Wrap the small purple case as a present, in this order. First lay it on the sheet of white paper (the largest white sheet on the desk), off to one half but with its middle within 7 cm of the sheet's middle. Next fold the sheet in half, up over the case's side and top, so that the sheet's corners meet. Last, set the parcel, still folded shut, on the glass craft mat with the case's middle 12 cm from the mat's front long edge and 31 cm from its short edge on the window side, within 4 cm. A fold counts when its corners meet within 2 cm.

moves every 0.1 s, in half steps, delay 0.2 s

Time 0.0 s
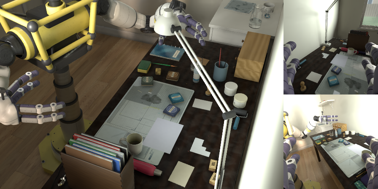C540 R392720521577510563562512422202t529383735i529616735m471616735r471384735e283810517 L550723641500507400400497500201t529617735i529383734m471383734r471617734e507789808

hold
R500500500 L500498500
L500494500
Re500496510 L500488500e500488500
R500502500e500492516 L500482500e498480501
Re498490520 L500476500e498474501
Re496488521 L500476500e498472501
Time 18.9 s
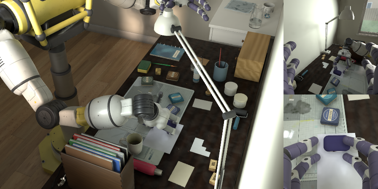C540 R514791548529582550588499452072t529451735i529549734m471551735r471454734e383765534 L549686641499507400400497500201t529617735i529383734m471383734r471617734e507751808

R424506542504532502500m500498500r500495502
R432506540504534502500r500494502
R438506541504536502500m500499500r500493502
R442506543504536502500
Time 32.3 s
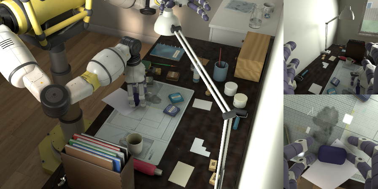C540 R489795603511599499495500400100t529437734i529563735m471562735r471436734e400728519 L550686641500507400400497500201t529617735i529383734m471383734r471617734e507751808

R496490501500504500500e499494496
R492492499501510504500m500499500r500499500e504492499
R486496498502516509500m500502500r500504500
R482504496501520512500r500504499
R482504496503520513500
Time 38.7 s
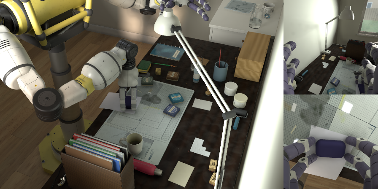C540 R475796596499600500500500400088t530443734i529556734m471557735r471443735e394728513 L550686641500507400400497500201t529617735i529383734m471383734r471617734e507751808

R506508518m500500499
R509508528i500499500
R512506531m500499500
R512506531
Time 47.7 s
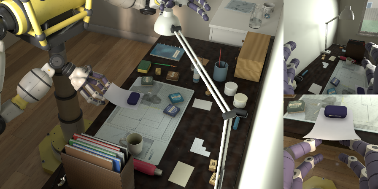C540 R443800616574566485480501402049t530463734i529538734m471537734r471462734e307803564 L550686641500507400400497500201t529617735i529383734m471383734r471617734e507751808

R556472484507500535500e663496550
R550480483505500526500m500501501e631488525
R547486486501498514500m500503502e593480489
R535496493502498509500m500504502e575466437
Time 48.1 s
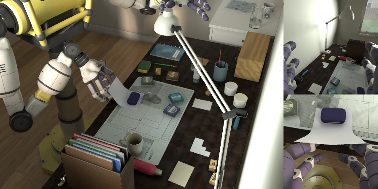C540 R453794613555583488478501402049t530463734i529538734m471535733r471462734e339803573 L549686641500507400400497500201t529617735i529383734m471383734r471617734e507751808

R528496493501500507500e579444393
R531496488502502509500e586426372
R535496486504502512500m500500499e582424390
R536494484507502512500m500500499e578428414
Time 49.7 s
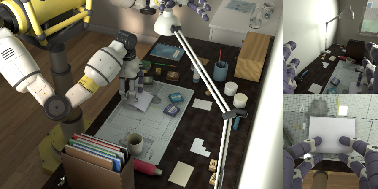C540 R484788603505600497469499405049t530463734i529538734m471537735r471462734e399749532 L550686641500507400400497500201t529617735i529383734m471383734r471617734e507751808

R536498487504500505500e522440476
R524498492e515446473
R499498498e503454468
R475498507e490468465
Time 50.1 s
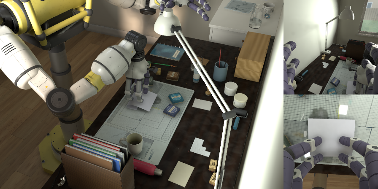C540 R490788601501600498469499405049t530463734i529538734m471537735r471462734e404736528 L550686641500507400400497500201t529617735i529383734m471383734r471617734e507751808

R463500511e483488472
R461502512
R463502511502500499500
R464502513
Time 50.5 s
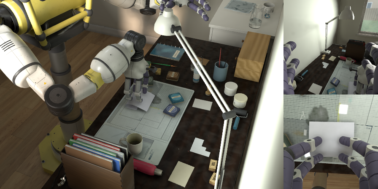C540 R485788603503600499469499405049t530463734i529538734m471537735r471462734e402732523 L550686641500507400400497500201t529617735i529383734m471383734r471617734e507751808

R467502510
R473502508
hold
R495500504
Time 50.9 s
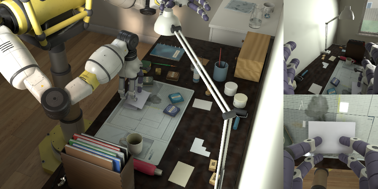C540 R479788605504600499469500405049t530463734i529538734m471537735r471462734e399735521 L550686641500507400400497500201t529617735i529383734m471383734r471617734e507751808

hold
hold
R500500500500500500500
R503500498
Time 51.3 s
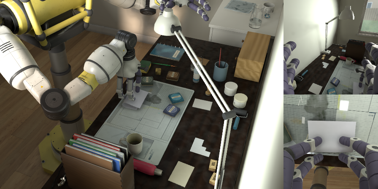C540 R477788605503600499469500405049t530463734i529538734m471537735r471462734e399735522 L550686641500507400400497500201t529617735i529383734m471383734r471617734e507751808

R513498495501500502500e509478495
R519498492501500504500e515466493
R516500495501500504500e513466495
R503504500502500503500e505478493
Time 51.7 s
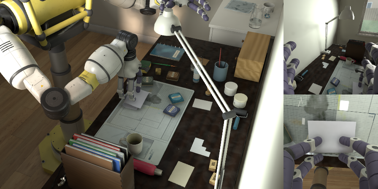C540 R480788604501600499469500405049t530463734i529538734m471537735r471462734e400732521 L550686641500507400400497500201t529617735i529383734m471383734r471617734e507751808

R491502502501498502500
R484502505
R479500509500496500500
R479500509500496500500
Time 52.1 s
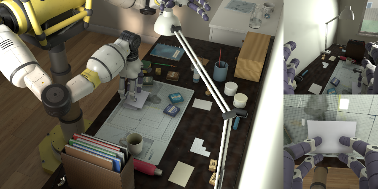C540 R479789605500600500470500405049t530463734i529538734m471537735r471462734e401729520 L550686641500507400400497500201t529617735i529383734m471383734r471617734e507751808

R481500508500496500500
R484502505
R490500503501498502500
hold
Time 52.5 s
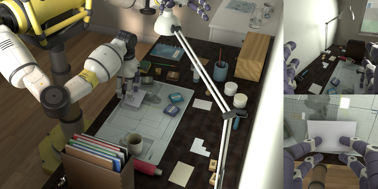C540 R475789606500600499472500404049t530463734i529538734m471537735r471462734e400730519 L550686641500507400400497500201t529617735i529383734m471383734r471617734e507751808

hold
hold
R497496502
R492494503
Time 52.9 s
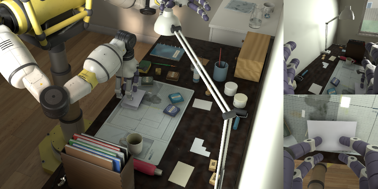C540 R474789607500600500473500404049t530463734i529538734m471537735r471462734e399730519 L550686641500507400400497500201t529617735i529383734m471383734r471617734e507751808

R489494506
R488498504
R492500503
hold
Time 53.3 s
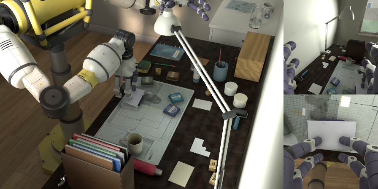C540 R472788607500600500473500404049t530463734i529538734m471537735r471462734e399730519 L550686641500507400400497500201t529617735i529383734m471383734r471617734e507751808

hold
R500500500
hold
R500492500e504482492
R502484499e509466488
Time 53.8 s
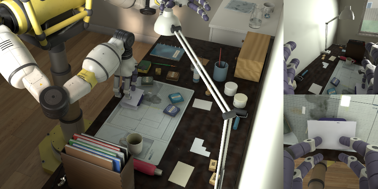C540 R472788608500600500473500404049t530463734i529538734m471537735r471462734e399730519 L550686641500507400400497500201t529617735i529383734m471383734r471617734e507751808

R506478498499502498500e510458487
R508478497e509462488
R509480495499502496500e504474492
R513482495499502496500e501486494
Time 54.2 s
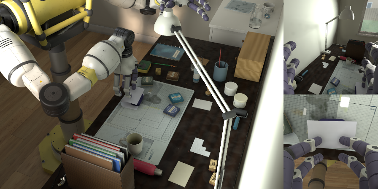C540 R473784607501600499472499404049t530463734i529538734m471537735r471462734e401723517 L550686641500507400400497500201t529617735i529383734m471383734r471617734e507751808

R509490495500502497500e500494497
R504496499
hold
hold
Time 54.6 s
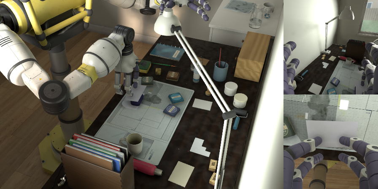C540 R474782606503600499471500404049t530463734i529538734m471537735r471462734e401721516 L550686641500507400400497500201t529617735i529383734m471383734r471617734e507751808

hold
R497492500497502492500
R493482501496502485500
R490472503494502479500
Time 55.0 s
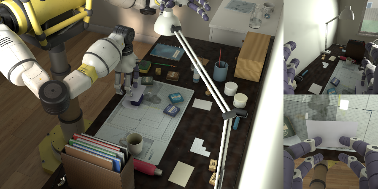C540 R475781606504600498470500405049t530463734i529538734m471537735r471462734e401721516 L550686641500507400400497500201t529617735i529383734m471383734r471617734e507751808

R487468503493502478500
R481470505493502478500
R475474507491500479500
R478482507493500485500e493518501
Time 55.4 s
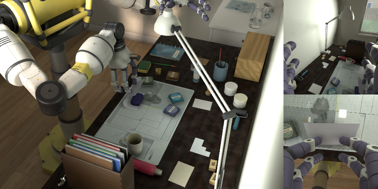C540 R472775607521598494469500405049t530463734i529538734m471537735r471462734e398719512 L550686641500507400400497500201t529617735i529383734m471383734r471617734e507751808

R485488507495500491500e493540511
R492496503499500496500e494536512
hold
hold
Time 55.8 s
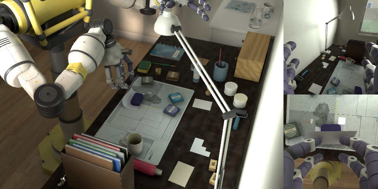C540 R469771608530595491469501405049t530463734i529538734m471537735r471462734e396724513 L550686641500507400400497500201t529617735i529383734m471383734r471617734e507751808

hold
hold
R510508497501500507500
R522518493504500515500
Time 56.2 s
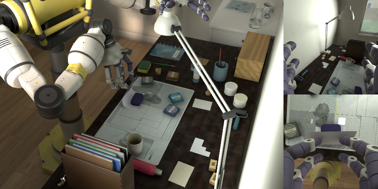C540 R469772608529595491469500405049t530463734i529538734m471537735r471462734e397724513 L550686641500507400400497500201t529617735i529383734m471383734r471617734e507751808

R528526491506500518500
R527528489506500518500
R521528491507500515500
R519528495505500513500
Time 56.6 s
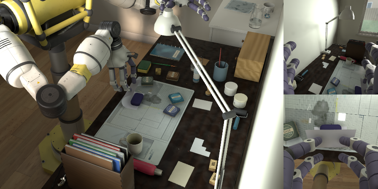C540 R474776606518598494469499405049t530463734i529538734m471537735r471462734e399725515 L550686641500507400400497500201t529617735i529383734m471383734r471617734e507751808

R516532495504500512500
R515530496504500512500
R508528497503500508500
R503522498502500503500
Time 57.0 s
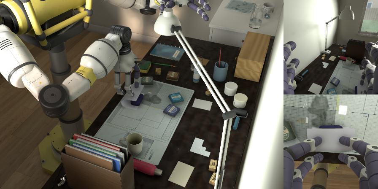C540 R477783605506600498469500405049t530463734i529538734m471537735r471462734e400728518 L550686641500507400400497500201t529617735i529383734m471383734r471617734e507751808

R500522500501500502500
R500520500501500502500
R500514500501500502500
hold
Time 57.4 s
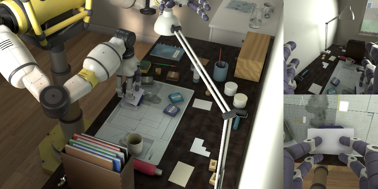C540 R477788605503600499469500405049t530463734i529538734m471537735r471462734e400730519 L550686641500507400400497500201t529617735i529383734m471383734r471617734e507751808

hold
hold
R498502501497500492500e495492491
R496506501493500485500e487498487
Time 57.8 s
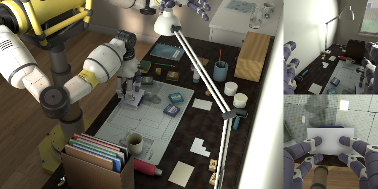C540 R477788605504600499469500405049t530463734i529538734m471537735r471462734e399730519 L550686641500507400400497500201t529617735i529383734m471383734r471617734e507751808

R491508502492500476500
R490512503491500472500
R488512504490500467500m500501500
R488512504490500467500
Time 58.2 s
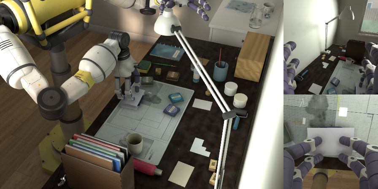C540 R476789605518598494469499405049t530463734i529538734m471537735r471462734e396731516 L550686641500507400400497500201t529617735i529383734m471383734r471617734e507751808

R487512505490500467500
R487512505491500469500
R487512505489498470500e466542496
R487510505491498472500e463558508
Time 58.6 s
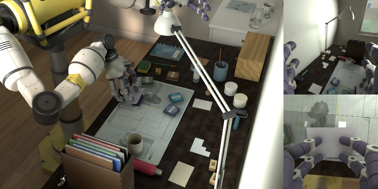C540 R475791606541590487469500405049t530463734i529538734m471538734r471463734e390735513 L550686641500507400400497500201t529617735i529383734m471383734r471617734e507751808

R488512504491500479500r500499501e467556510
R493508501493502485500e478538507
R497506500497500492500r500499501e488520504
Re494510502
